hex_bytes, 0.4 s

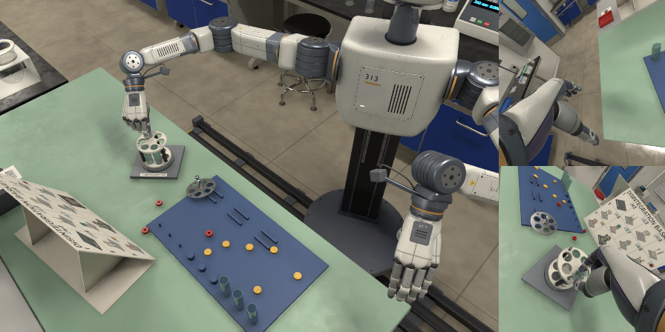R -382 888 975, 2 100 -5, 5 -5 -100, 9, tips 15 31 124, 15 65 125, 6 45 62, -11 43 56, -22 42 51. L 265 778 407, 0 100 0, 36 0 93, 96, tips 15 12 123, 21 -106 124, 4 -106 125, -13 -107 122, -28 -104 102. Base. Camera 1008, -4 74 67, 100 6 0

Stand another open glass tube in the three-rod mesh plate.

800800800800800800DCD7FA73C8287EB8B8828800800800800800800800800800800800800800800800000800800800800800800800800800800800800800800800800800800
